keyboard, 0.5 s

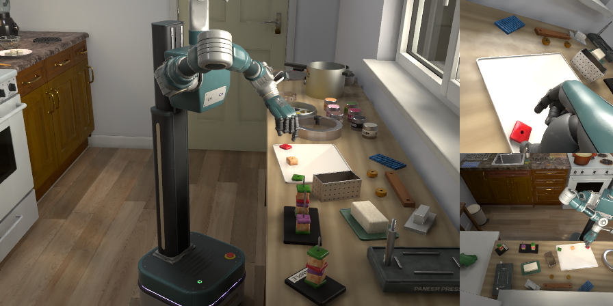R 201 587 1578, 8 99 6, 65 0 -76, 30, tips 15 16 124, 15 78 125, 6 44 74, -10 40 66, -22 39 59. Base. Camera 1500, 0 38 92, 100 -1 0

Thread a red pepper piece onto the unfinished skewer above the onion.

> f8 w2 x1
